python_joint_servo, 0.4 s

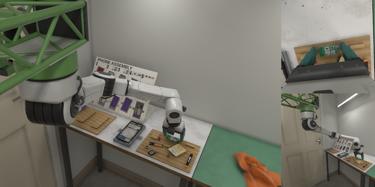R joints -10 72 100 77 -55 -67 115, 841 -297 831, 34 -7 -94, -19 -98 0, 79. Torso joints 464. Base. Camera -99 -337 1597, 84 21 -50, 27 -96 6
arm.servo_j([-0.170, 1.258, 1.737, 1.338, -0.966, -1.172, 2.007])
arm.gripper.move(0.079)
torso.move(0.464)
base.move(0.000, 0.000, 0.000)

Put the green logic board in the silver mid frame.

arm.servo_j([-0.168, 1.258, 1.738, 1.337, -0.964, -1.172, 2.004])
arm.gripper.move(0.075)
